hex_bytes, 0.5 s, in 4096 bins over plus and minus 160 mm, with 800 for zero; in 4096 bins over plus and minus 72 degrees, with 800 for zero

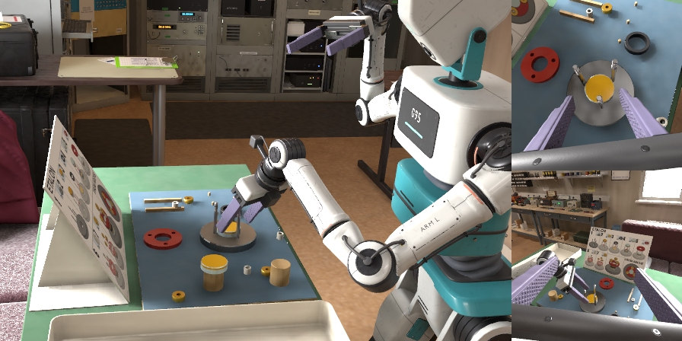R 159 324 1596, -70 29 -65, -63 17 76, 128. L -1 692 1362, -38 84 40, 73 0 69, 74. Base. Camera 766, 3 38 92, 100 -7 0

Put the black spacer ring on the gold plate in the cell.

8008008008008008000005A546A4BD8328337B26B6800800800
